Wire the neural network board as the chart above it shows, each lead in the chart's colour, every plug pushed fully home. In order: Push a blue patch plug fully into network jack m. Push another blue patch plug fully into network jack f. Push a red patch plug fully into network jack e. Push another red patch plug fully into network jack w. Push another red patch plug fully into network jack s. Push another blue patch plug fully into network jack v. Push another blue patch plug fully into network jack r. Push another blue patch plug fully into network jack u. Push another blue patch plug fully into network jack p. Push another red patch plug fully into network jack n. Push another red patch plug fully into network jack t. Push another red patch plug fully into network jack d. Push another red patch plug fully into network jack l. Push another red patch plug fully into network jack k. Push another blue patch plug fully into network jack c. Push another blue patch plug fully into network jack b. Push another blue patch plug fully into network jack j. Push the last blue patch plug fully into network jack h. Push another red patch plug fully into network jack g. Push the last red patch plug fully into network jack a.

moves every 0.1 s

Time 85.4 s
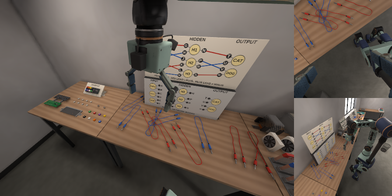C539 R502557316500600500578500438138e542504240 E538539

hold
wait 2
Re505500503
hold
hold
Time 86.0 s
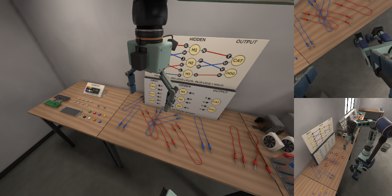C539 R502557316501600500578500438138e544504241 E538539

hold
hold
hold
B500500501
B501501509
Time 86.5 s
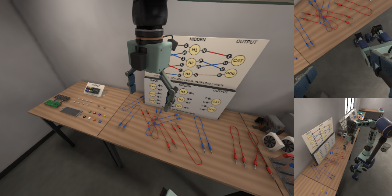C539 R502557316500600500578500438138e544504241 E538539

B503501525
B506502542
B507503554
B508504561
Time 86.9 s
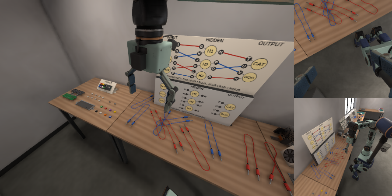C539 R502557316500600500578500438138e544504240 E538539

B508505564
B508504561
B507503554
B505502539
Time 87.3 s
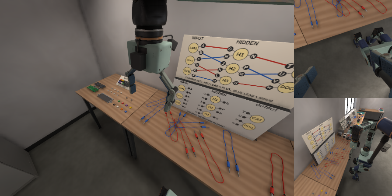C539 R502557316501600500578499438138e544504241 E538539

B503502523
hold
hold
hold
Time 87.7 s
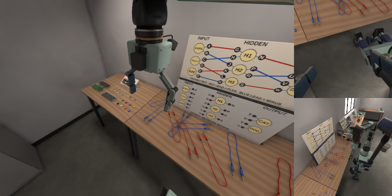C539 R502557316501600500578500438138e544504241 E538539

hold
hold
R500501500
R500507500e500507500
R500515500e500516500
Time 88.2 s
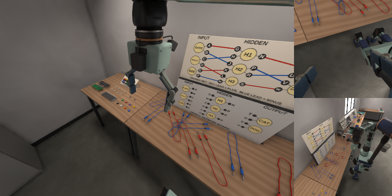C539 R502558316500600500578500438138e543503241 E538539

R500521500e500521500
R500525500e498521498
R500526500e498521498
R500521500e500520499
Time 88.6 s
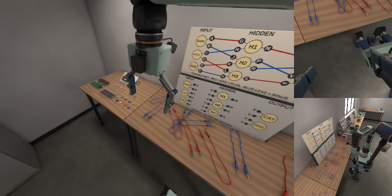C539 R502559316500600500578500438138e543503240 E538539

R500519500e500520500
R500519500e500520500
R500516500e502521502
R501507500e502514503
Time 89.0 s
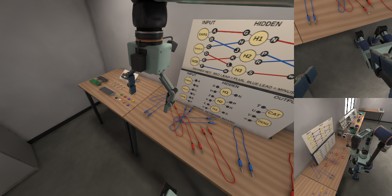C539 R502558316500600500578500438138e543504240 E538539

hold
hold
hold
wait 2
E500490
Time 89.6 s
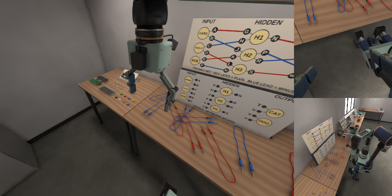C539 R502557316500600500578500438138e544504241 E538539

E500468
E500438
E476431
E429452
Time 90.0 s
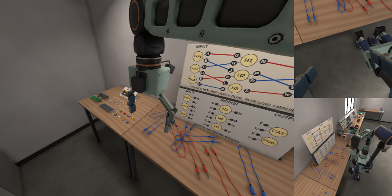C527 R501561315500600500580500439138e543509240 E537528

E384476
E356492
E345497
E386537
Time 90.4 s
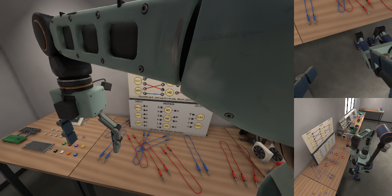C523 R454563302500600500600500491138e530511261 E505523

E436575
E476594
E493581
E498553
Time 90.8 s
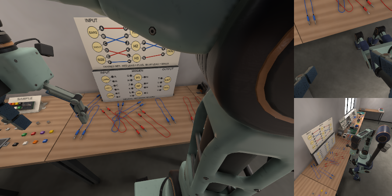C539 R439557292500600500599500513138e522504268 E493540

hold
hold
hold
hold
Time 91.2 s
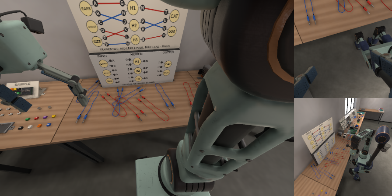C547 R439554293500600500599500513138e522501270 E493547

hold
hold
R500509510500500500460
R501518522501500500460
R503526534502501500460
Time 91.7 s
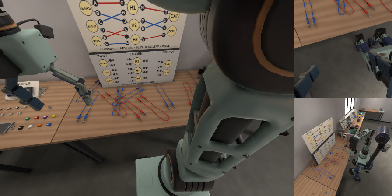C547 R439559299501600501599499513123e522502271 E493547

R503530541503501501460
R503532547504501501460
R504532551505502501460
R503532552506502501460
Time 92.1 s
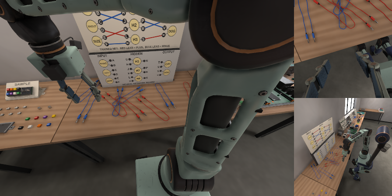C547 R441574320500600507599499511065e522503280 E493547

R503532553507501501460e502507527
R503531552507501501468e502508528
R504531554507502502500
R504530553506502501500
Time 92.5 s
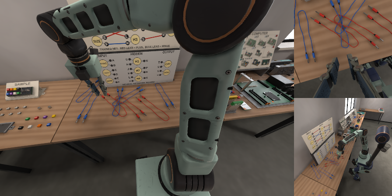C547 R442588343499599516600500509026e522507293 E493547

R504530554506502501500
R503529554507502501500
R504529554507502501500e497515528
R504530555507501501500e497517530
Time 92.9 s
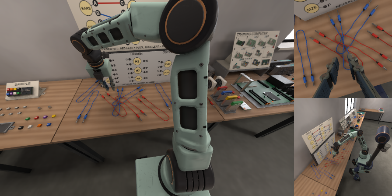C547 R444601367499597524600499506026e520513306 E493547

R504531554507501501500e496518528
R503532553507502501500e494520527
R503532552507502501500
R503533549507501501500
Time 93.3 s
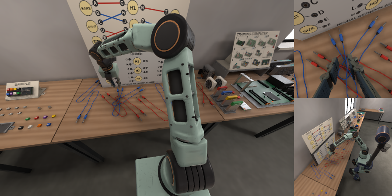C547 R446616390500595532600499504026e517523319 E493547

R503533545506501501500
R502531538505501501500
R502530531
R501525520502501501500
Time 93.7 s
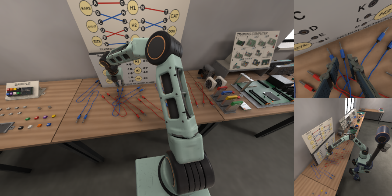C547 R447631405499593537600499503026e513533328 E493547

R501520511e499512509
R501512505
hold
hold
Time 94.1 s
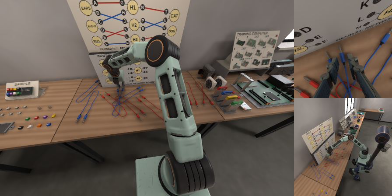C547 R447635407499593538600500502026e513536331 E493547

hold
R499508501
R498516502501499500500
R498518502
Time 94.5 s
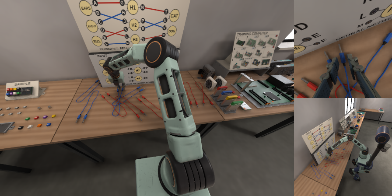C547 R447638407499592538600500503026e512537332 E493547

R499514500
hold
R500502500
hold
hold
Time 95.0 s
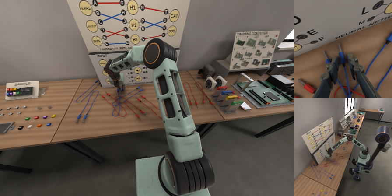C547 R447642407499592538600500503026e511539333 E493547

hold
R500500500
R500502500
R500503500
R500503500
R500502500
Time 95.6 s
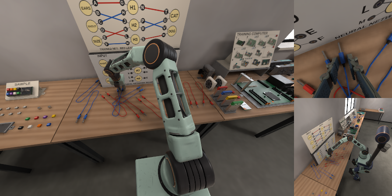C547 R447643407499592538600500503026e511539333 E493547

R500502500
R499503500
R500503500
R500500500
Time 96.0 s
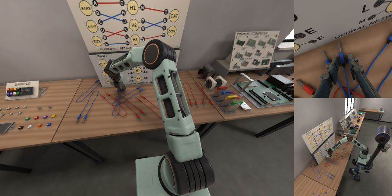C547 R447643407499592539600500503026e511539333 E493547

hold
hold
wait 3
R500500501499500500500
R500500501499500500474
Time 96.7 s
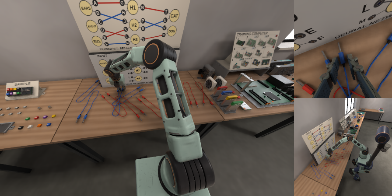C547 R447643407499592538600500503026e511539333 E493547

hold
hold
hold
hold
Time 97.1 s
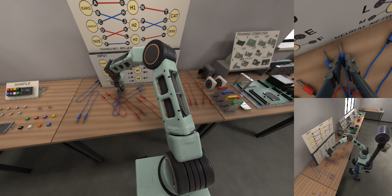C547 R447643407499593538600500503013e511540333 E493547

hold
R500498500
R501488500
R505477500500499500500
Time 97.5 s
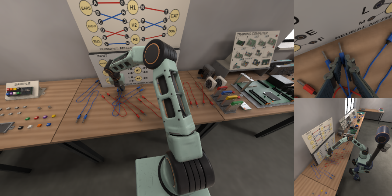C547 R447642407499593538600500503013e511539333 E493547

R516470497500498500500
R530470493499496500500
R540477486499495500500
R545489483499495500500e536476480
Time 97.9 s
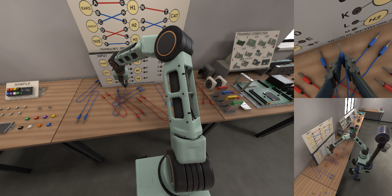C547 R456630405497593538600500508013e522528326 E493547

R539500493499496499500e530488490
R529506508499497499500
R515509516
R505508516
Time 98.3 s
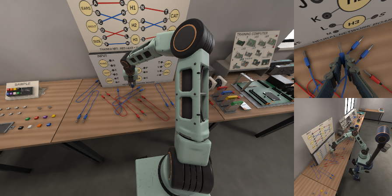C547 R471630404495593536599500513013e531526325 E493547

R500504510
R500501504
hold
hold
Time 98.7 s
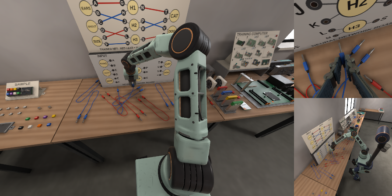C547 R472632408495593537599500513013e531528326 E493547

hold
hold
R497502507500499500500
R495503514500498500500
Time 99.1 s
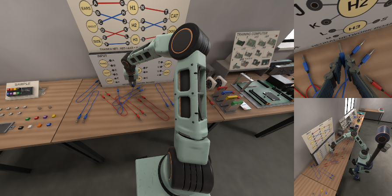C547 R471632409495593537599500514013e531529327 E493547

R496503514500498500500
R497500510
R498500509
R499500510
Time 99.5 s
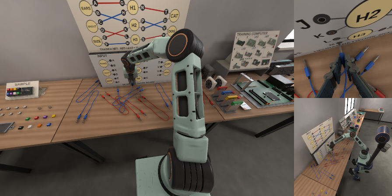C547 R470633414495593536599500516013e530533330 E493547

R499500511501500501500
R498500511502500501500
R498500512
R498499513502500500500
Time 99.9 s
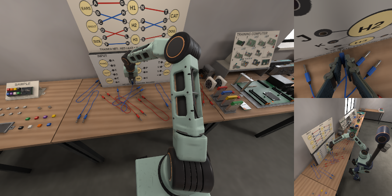C547 R469633418494593537599500515013e529535332 E493547

R498499514
R497499516
R498500515
R498500511
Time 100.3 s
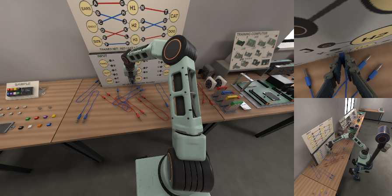C547 R469633421495593537599499515013e527537335 E493547

R499500508
R499500504501500501513
R499499503
R500500501500500500500
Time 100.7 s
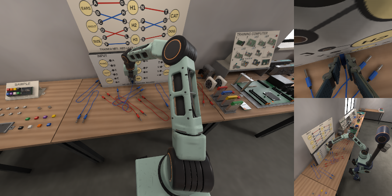C547 R469633422495593536599500515022e528537334 E493547

R500500498
hold
hold
hold
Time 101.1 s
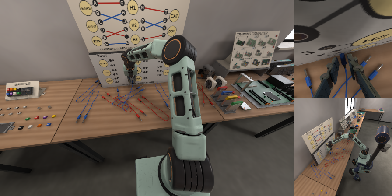C547 R469633421495593536599500515026e527537334 E493547

hold
hold
R501491493
R502483485e509486489
R500483473501499500500
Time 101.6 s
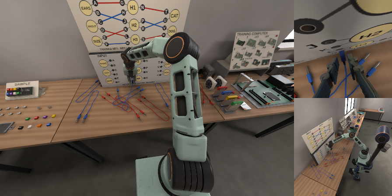C547 R469629418495593537599500515026e529534332 E493547

R495489466500498500500
R475494471500496500500
R456499481500494500500
R448503491499494500500
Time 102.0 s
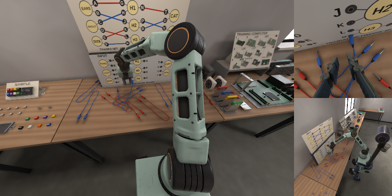C547 R459626406492592537598500521026e526528326 E493547

R449505495499494500500e474518513
R459511498500495500500
R468515499501496501500
R480517499
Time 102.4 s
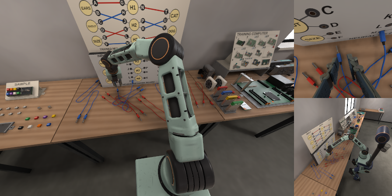C547 R440630405490593536596500529026e515536331 E493547

R490518499
R497511500500499500500
R499504500
hold
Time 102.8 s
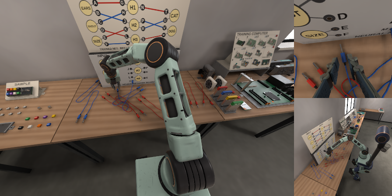C547 R437635405489593536595500530026e512538333 E493547

hold
R500506501
R500513501
R500516501
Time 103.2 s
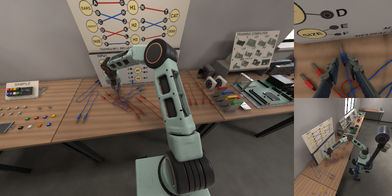C547 R437639405489593536595500530026e512539333 E493547

R500515500
R500512500
R500508500
R500503500
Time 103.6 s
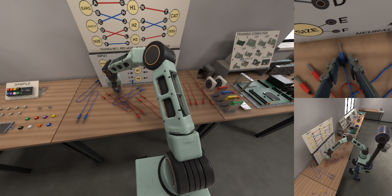C547 R437643405489593536595500530026e511541334 E493547

hold
R500500500500501500474
hold
hold
hold
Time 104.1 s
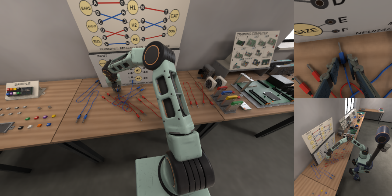C547 R437643405489593536596500529026e511541334 E493547

hold
hold
hold
hold
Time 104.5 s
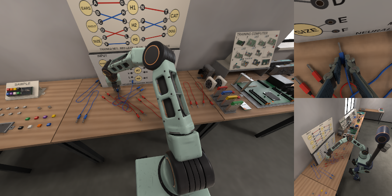C547 R437643405489593536596500529013e511541334 E493547

R500498500
R500488500e505497499
R500477498
R501469491500505500500
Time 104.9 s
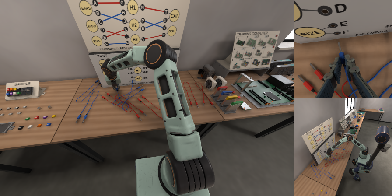C547 R437638405489593536596500529012e512539333 E493547

R500468484500509500500
R499483485499509500500
R498499493499508500500
R497507505
